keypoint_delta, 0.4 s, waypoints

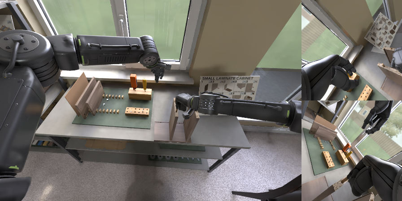R 135 493 409, -10 98 19, -44 -21 87, 0, tips 18 37 68, 14 40 105, 5 37 63, -9 34 55, -19 32 50. L 36 370 484, 0 100 0, -40 0 -92, 18, tips 12 -24 105, 20 -55 105, 6 -54 106, -8 -34 55, -18 -33 50. Base. Head 4 47. Camera 1551, 0 73 68, 100 0 0

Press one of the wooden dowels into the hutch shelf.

R501520500499501499499501499t500500500i500501500m500500500r500500500l500500500 L500501499499500497503499505t500500500i500501500m500500500r500500498l500500498 B500499500
